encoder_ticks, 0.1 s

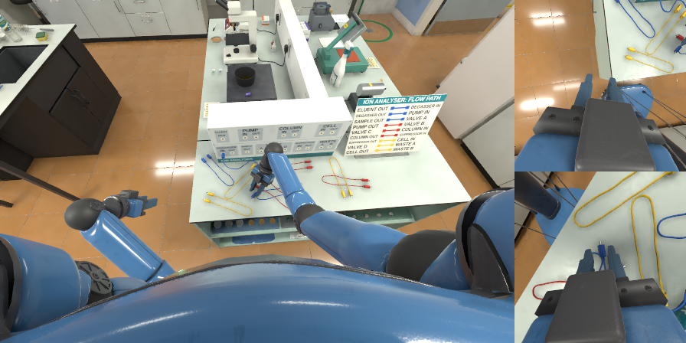R joints -13 22 63 27 -101 -120, 469 -27 846, -36 37 -86, 71 70 0, 28. L joints 43 -9 135 27 -109 -47, 377 359 1027, 47 -14 -87, -29 -96 0, 30. Torso joints 761. Base. Camera 97 -5 1670, 50 -4 -87, -8 -100 0
1902,2297,2765,2350,895,682,28,2532,1951,3588,2353,813,1515,30,761,0,0,2048

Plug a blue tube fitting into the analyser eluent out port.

1897,2303,2720,2344,935,663,28,2532,1950,3588,2353,813,1515,30,761,0,0,2048
